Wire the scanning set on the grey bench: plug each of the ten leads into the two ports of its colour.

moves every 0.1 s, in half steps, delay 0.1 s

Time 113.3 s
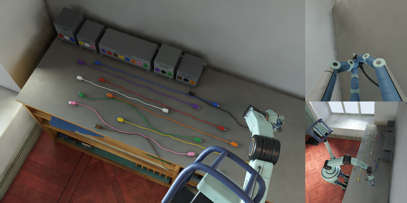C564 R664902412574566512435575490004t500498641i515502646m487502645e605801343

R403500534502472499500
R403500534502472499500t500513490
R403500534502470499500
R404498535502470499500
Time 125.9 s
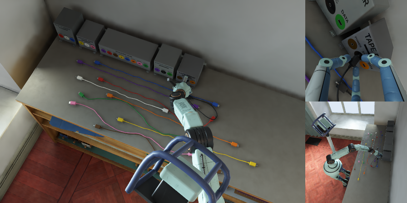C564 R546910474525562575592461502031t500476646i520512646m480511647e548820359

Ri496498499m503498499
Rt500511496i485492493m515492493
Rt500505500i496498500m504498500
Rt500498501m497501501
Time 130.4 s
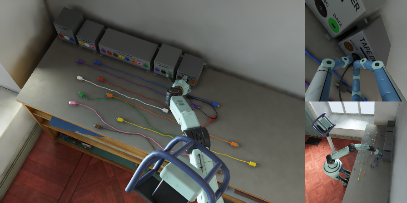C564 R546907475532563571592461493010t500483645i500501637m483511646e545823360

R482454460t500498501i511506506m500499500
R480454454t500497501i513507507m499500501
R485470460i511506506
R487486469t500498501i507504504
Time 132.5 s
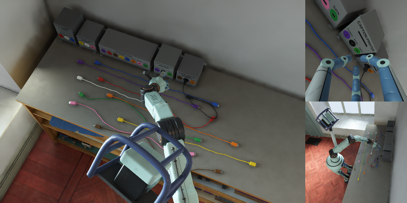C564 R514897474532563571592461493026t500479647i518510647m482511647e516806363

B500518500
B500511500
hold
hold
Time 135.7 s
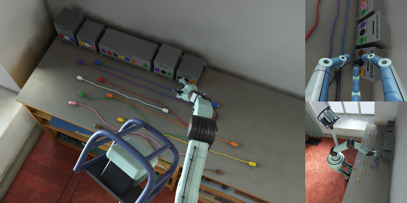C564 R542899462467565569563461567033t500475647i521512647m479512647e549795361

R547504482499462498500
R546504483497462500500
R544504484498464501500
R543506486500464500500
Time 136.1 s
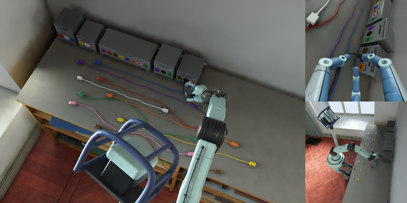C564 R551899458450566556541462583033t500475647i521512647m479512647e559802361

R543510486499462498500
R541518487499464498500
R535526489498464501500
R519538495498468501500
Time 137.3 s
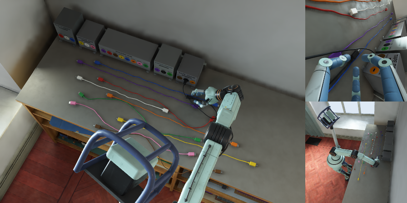C564 R561911454430567527499463593033t500475647i521512647m479512647e570832367

R471508516500498503500
R467516517
R475524513
R484522508
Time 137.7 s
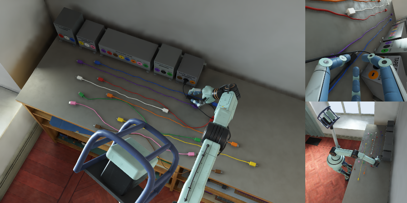C564 R556913456429566526499463593033t500475647i521512647m479512647e567835369

R493524504
R497518503
R498512501
hold
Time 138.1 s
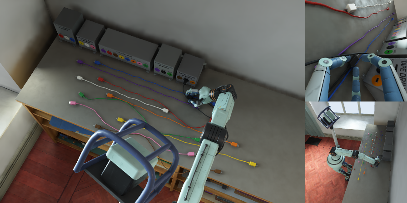C564 R554918457429566526499463593033t500475647i521512647m479512647e566839370

hold
R500504500t500505500i495497500m506497500
Rt500511500i490494500m511494500
R500502500t500509500i492496500m508496500
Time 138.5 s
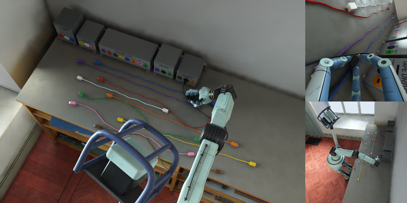C564 R554919457429566526499463593027t500479646i519511647m481511647e566840370

Rt500507497i490494495m510494495
Rt500517491i480488487m522486486
Rt500520489i478487485m525484482
Rt500513494i491495495m516487490
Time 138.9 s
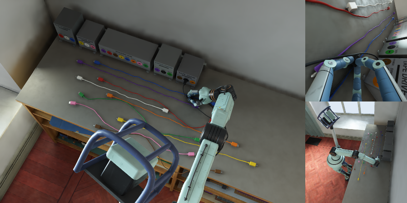C564 R554919457429566526499463593008t500485646i504502641m489511646e566840370

Rt500515493i492495495m518486488
Rt500517491i490494493m521484485
Ri489494493m522484485
Rt500517491i490494493m521484485
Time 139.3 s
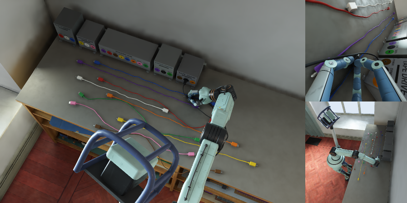C564 R554919457429566526499463593007t500486646i503502640m488511647e566840370

Rt500516492i491494494m521485486
Ri492495494m520485486
R500500500t500518491i489493493m523483484
R500492500t500519489i487492491m525482482
R500482500t500520489i487492490m525482481
R498466501501508502500i487492490m526482481
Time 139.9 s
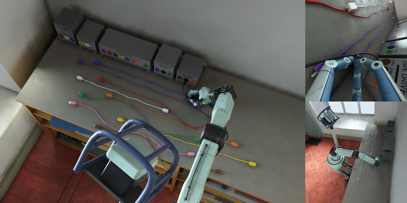C564 R554918457429566526499463593006t500486646i502501641m488511647e566839370

R494454502503516500500
R488454502502526499500
R480460504501534502500
R471466506501538502500
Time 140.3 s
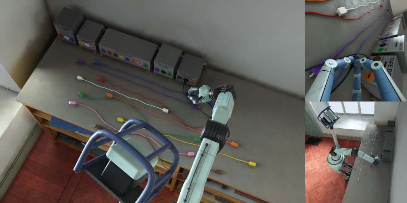C564 R552910458433565535510462592006t500486646i501501640m488511647e565824368

R465472508503538500500
R461480509503538500500
R459486510503538500500
R459492510503538500500
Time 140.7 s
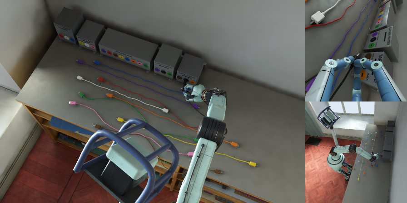C564 R546904460445564553536460585006t500486646i501501640m488511647e558807364

R458496512501538502500
R453496513501538502500
R453496513503538500500
R458498512503536500500
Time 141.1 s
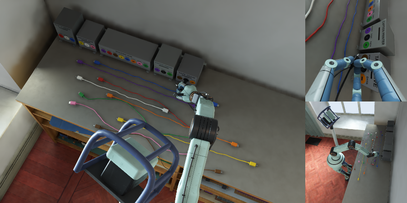C564 R537902463462563568558459570006t500486646i501501640m488511647e548799363

R461498512501534502500
R464500509501532502500
R465500511501530502500m526481480
R468498508501528502500
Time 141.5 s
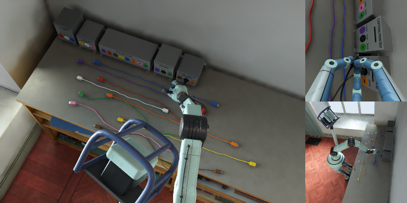C564 R529902466480562576574459553006t500486646i501501640m488511647e538796363

R471498509503526500500
R470498511503526500500
R470498511503526500500
R469498510501528502500
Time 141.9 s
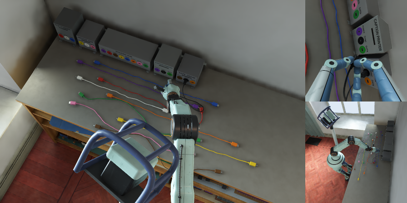C564 R523902468495561579583458537006t500486646i501501640m488511647e530796364

R469500510501528502500t500522488i486491489m527480479
R466502515503530500500
R466504518503532500500t500523486i484491487m529480477
R465508521501536502500t500520488i487492490m526481480
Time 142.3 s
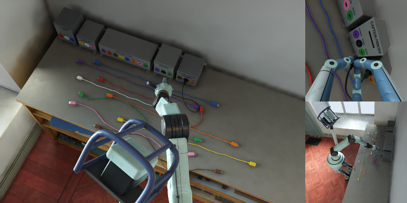C564 R516902471511560579589458519005t500486646i501501640m488511647e521799365

R468512524503536500500
R477524529503530500500t500523486i485491487m529479476
R488532536500524500500t500522487i486491489m528480478
R499528530500514500500t500520488i488492491m526481480
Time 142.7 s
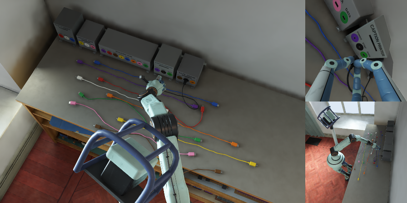C564 R510905476530559575591459496005t500486646i501501640m488511647e511809368

R504518517t500521487i487492489m528480478
R504508507t500520488i488492491m526481480
Ri488493491
hold
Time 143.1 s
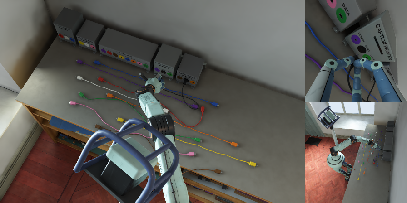C564 R511909480535559573590459490005t500486646i501501640m488511647e509817371

hold
R502500509504506499500
R504500517509510498500
R502502519510512500500
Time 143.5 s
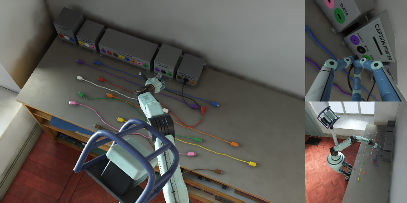C564 R511909481537557573590458487005t500486646i501501640m488511647e509818371

R502502519507510499500
R503502513504506499500
R503502510
R504500507
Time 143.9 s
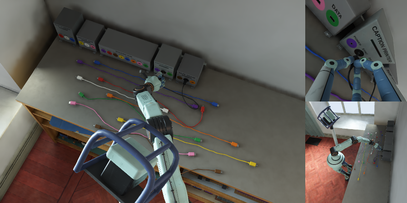C564 R512910485542554573589459480005t500486646i501501640m488511647e507824373

R504502505
R504504502
R504504502
R502500506
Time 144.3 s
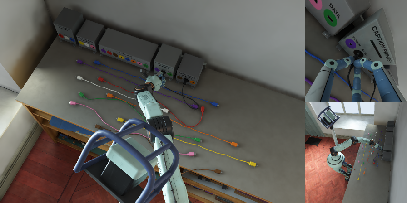C564 R513910486542553574589459480005t500486646i501501640m488511647e507825373

R501498507
R504500507
R504500507t500521487i488492491m528480478
Rt500524485i485490488m531478474
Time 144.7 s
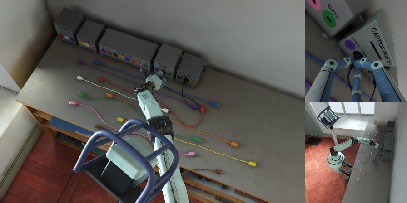C564 R513910487542554574589459480005t500486646i501501640m488511647e508826373

Rt500526483i482489485m533477470
Rt500527482i481489484m535476468
hold
Rt500525484i483490487m532477472
R502502506t500526483i483490486m533476470
R505502509t500524485i485491489m531478474
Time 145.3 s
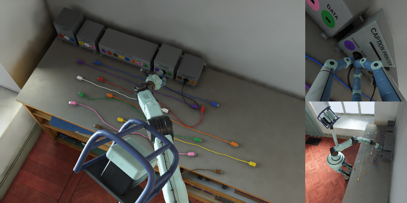C564 R513910487542553574589459480005t500487646i500501639m488511647e508826373

R506502511t500526483i483490486m533477470
R507502515t500527482i482489485m535476468
R508504516
R510504518
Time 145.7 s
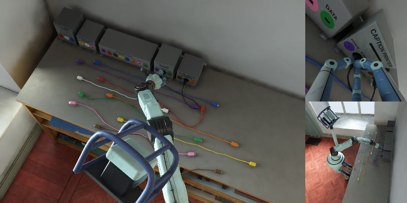C564 R513910488542554573589459480004t500487646i500501639m488511647e508828374

R510504518
R511504520i481488483m535477469
hold
R510504518
